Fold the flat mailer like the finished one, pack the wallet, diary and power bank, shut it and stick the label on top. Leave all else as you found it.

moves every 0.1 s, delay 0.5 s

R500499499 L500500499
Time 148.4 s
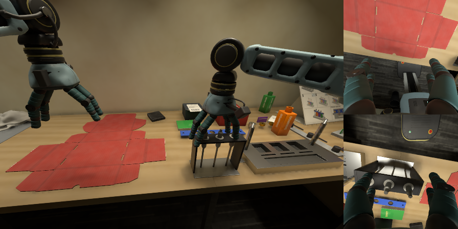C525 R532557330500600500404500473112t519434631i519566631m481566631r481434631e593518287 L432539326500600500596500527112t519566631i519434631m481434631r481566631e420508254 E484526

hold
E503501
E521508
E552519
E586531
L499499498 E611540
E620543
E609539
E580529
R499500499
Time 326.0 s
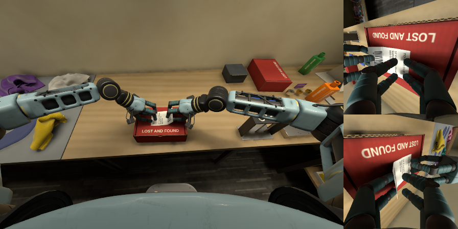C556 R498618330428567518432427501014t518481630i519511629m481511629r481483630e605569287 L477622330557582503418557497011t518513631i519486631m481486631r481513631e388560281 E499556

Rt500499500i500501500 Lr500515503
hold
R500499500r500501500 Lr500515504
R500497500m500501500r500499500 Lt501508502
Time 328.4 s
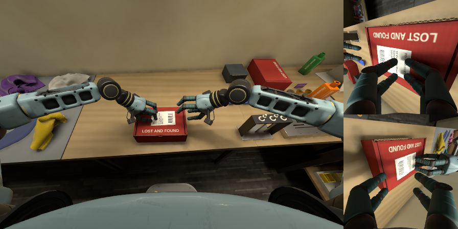C556 R516611329431571514429430501057t519463632i519536631m481536631r481464631e616563276 L479622330557582503418557497015t519517631i519486631m481486631r481515631e389560282 E499556

R499499498 L522488499t500518504i500477505m500479504r500520504
L504469498500500500500t500529503i500467504m500469503r500531503
L480460496500500502500t500529501m500474501r500531501
L458462493500500504500t500518500r500519500
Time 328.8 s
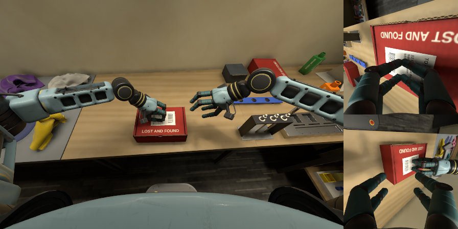C556 R528603326434575509425434500058t519463632i519537631m481537631r481463631e620558268 L490624330557582502418557497000t519508627i519497626m481495628r481506628e396562288 E499556

L443471490500500506500t500505500r500508500
L436477488499500506500r500501500e462484464
L434478488499500507500
L434479488499500507500
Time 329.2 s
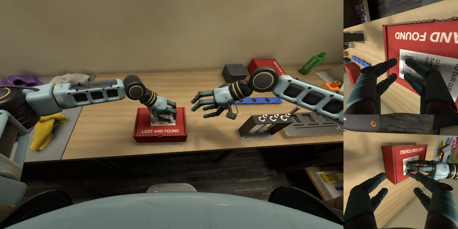C556 R529603326434575508425434500058t519463632i519537631m481537631r481463631e620558268 L499621330557582502418557497027t519522631i519480631m481479631r481520631e401560293 E499556

L435479488499501508500
L435480488499501508500
L446484490
L466490493499500504500
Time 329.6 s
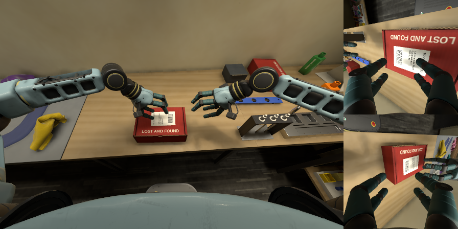C556 R529603326434575508425434500058t519463632i519537631m481537631r481463631e620558268 L483609327552585503415552497058t519538631i519464631m481464631r481538631e390555284 E499556

hold
hold
hold
L500499499
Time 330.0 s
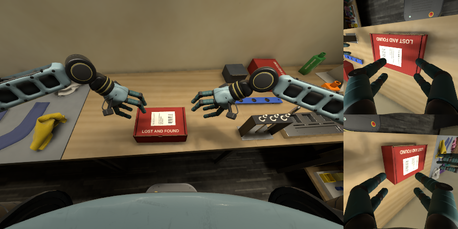C556 R529603326434575508425434500058t519463632i519537631m481537631r481463631e620558268 L461602324545589502411545496058t519538631i519463631m481463631r481537631e380551270 E499556

hold
hold
hold
L500499499
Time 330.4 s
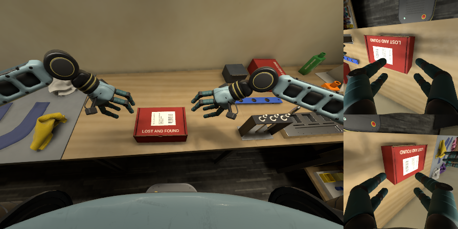C556 R529603326435575508425434500058t519463632i519537631m481537631r481463631e620558268 L453600323542591502409542496058t519538631i519463631m481463631r481537631e378551265 E499556

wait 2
R481504501499499498500
R462509503498498497500e478505536
R446513505497496495500e468506549
R442514506497496495500e462505550
R441514506497496494500
R443515504498497495500 L500499499
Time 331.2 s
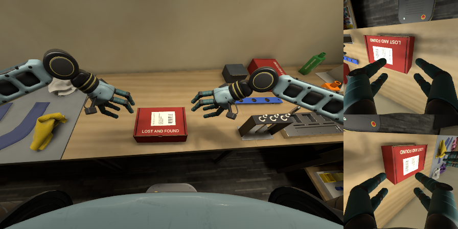C556 R529603326435575508425434500058t519463632i519537631m481537631r481463631e620558268 L452600322542591501409542496058t519538631i519463631m481463631r481537631e378551265 E499556

R452522503498498496500
R463529501499499497500
R478527500
R489520499
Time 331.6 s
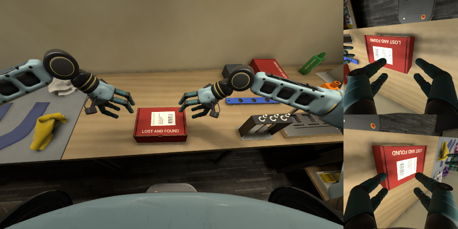C556 R514607328438578503422438499058t519463632i519537631m481537631r481463631e611560282 L452600322542591501409542496058t519538631i519463631m481463631r481537631e378551265 E499556

R496513499
R499509499
R504507499
R508503499t500493500i500505500m500506500r500492501
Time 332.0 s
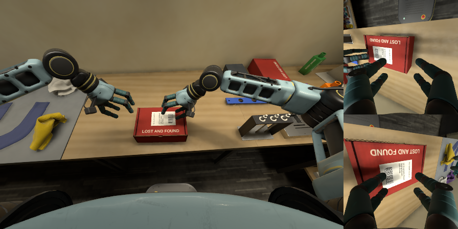C556 R498614329442582498418442498058t519463632i519537631m481537631r481463631e597563294 L453600322542591502409542496058t519538631i519463631m481463631r481537631e378551265 E499556

R513487499t500483500i500512500m500512500r500482501e512492494
R520470498t500479499r500478500e518485491
R532463496t500481498r500479499e525483485
R544466493t500496499r500494499e532484477
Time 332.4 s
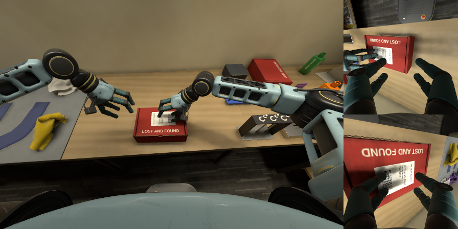C556 R494619329443582499418443498057t519464631i519537631m481537631r481465631e594566296 L452600322542591502409542496058t519538631i519463631m481463631r481537631e378551265 E499556

R552473491t500503501r500502500
R555477491t500506501r500505500
R556479491
R553480492
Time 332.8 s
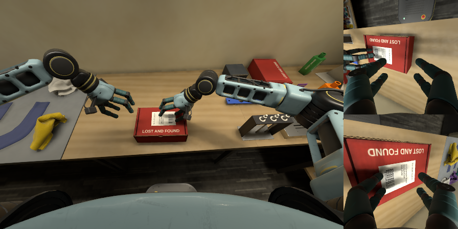C556 R498616329443582499418443498077t519452632i519545632m481545631r481454632e598564294 L453600323542591501409542496058t519538631i519463631m481463631r481537631e378551265 E499556

R538486493
R520492496r500501500
R507497498
hold
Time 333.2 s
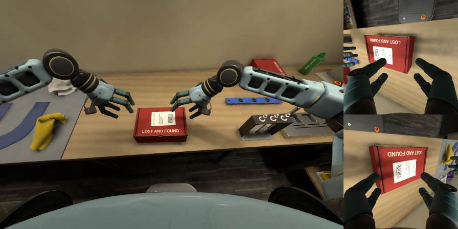C556 R513606327442582499418442498083t519449631i519548631m481548631r481449631e609559285 L452600322542591501409542496058t519538631i519463631m481463631r481537631e378551265 E499556

hold
hold
hold
hold
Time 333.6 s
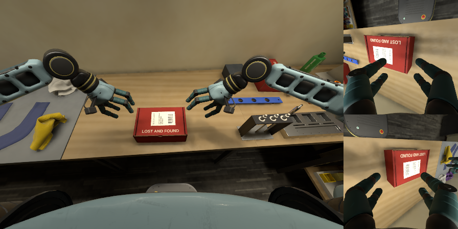C556 R527600325442582499418442498081t519451631i519549631m481548631r481451631e616557275 L452600323542591501409542496058t519538631i519463631m481463631r481537631e377551265 E499556

hold
hold
hold
hold
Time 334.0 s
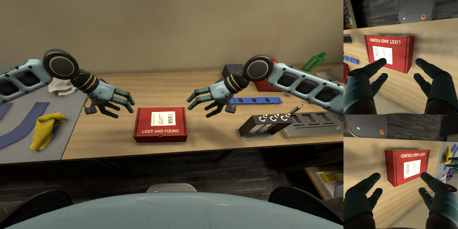C556 R527600325443582499418443498081t519451631i519549631m481548631r481451631e617557275 L452600322542591501409542496058t519538631i519463631m481463631r481537631e378551265 E499556

hold
hold
hold
hold
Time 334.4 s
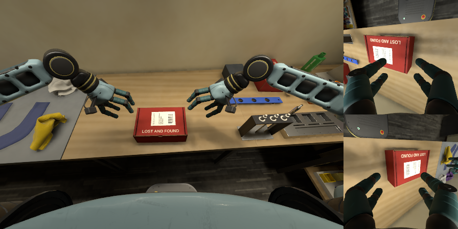C556 R527600325443582499418443498081t519451631i519549631m481548631r481451631e617557275 L452600323542591501409542496058t519538631i519463631m481463631r481537631e378551265 E499556

hold
hold
hold
hold
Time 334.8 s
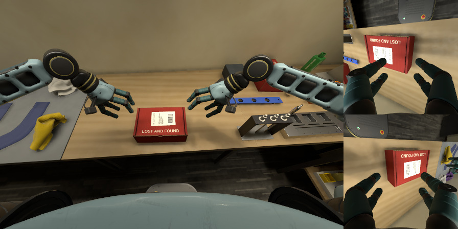C556 R527600325443582499418443498081t519451631i519549631m481548631r481451631e617557275 L452600323542591501409542496058t519538631i519463631m481463631r481537631e378551265 E499556

done
